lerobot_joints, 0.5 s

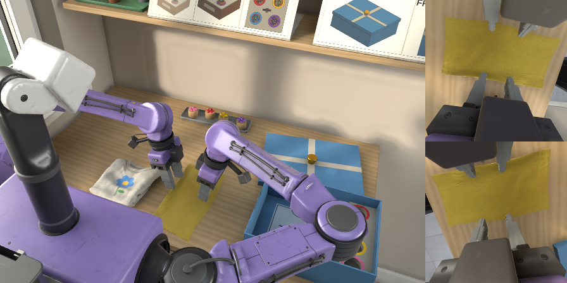R joints 100 55 88 121 -49 -97 8, 420 -129 62, 1 21 -98, 100 -3 0, 38. L joints 111 24 76 106 -47 -81 9, 425 -25 62, -1 -21 -98, -100 4 0, 38. Torso joints 566. Base. Camera -247 -410 841, 71 28 -64, 38 -93 1
{"right_j1.pos": 99.6, "right_j2.pos": 55.0, "right_j3.pos": 87.5, "right_j4.pos": 121.5, "right_j5.pos": -48.6, "right_j6.pos": -96.9, "right_j7.pos": 7.6, "right_grip.pos": 41, "left_j1.pos": 110.9, "left_j2.pos": 23.8, "left_j3.pos": 76.2, "left_j4.pos": 105.9, "left_j5.pos": -46.6, "left_j6.pos": -81.2, "left_j7.pos": 8.7, "left_grip.pos": 41, "t1.pos": 565.9, "forward.pos": 0.0, "left.pos": 0.0, "turn_left.pos": 0.0}

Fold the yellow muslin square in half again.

{"right_j1.pos": 98.7, "right_j2.pos": 54.9, "right_j3.pos": 86.6, "right_j4.pos": 121.9, "right_j5.pos": -50.7, "right_j6.pos": -95.7, "right_j7.pos": 7.9, "right_grip.pos": 41, "left_j1.pos": 110.0, "left_j2.pos": 22.5, "left_j3.pos": 75.4, "left_j4.pos": 105.5, "left_j5.pos": -48.3, "left_j6.pos": -80.1, "left_j7.pos": 8.6, "left_grip.pos": 41, "t1.pos": 565.8, "forward.pos": 0.0, "left.pos": 0.0, "turn_left.pos": 0.0}
